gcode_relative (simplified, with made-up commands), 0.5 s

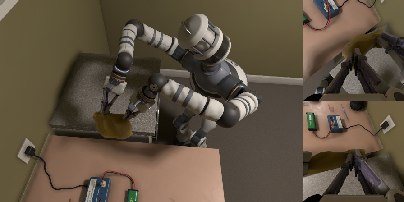R 587 -146 188, 63 13 -77, 46 -86 23, 4. L 527 -51 188, 41 -28 -87, 10 -93 35, 3. Camera 760 366 937, -38 -45 -81, -77 64 1

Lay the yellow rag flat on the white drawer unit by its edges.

T1 G91 G1 X-65.1 Y-52.2 Z-38.9 A-2.2 B3.4 C-0.5 S0.0
T2 G91 G1 X-65.4 Y-51.7 Z-39.4 A-1.3 B0.8 C0.1 S0.0
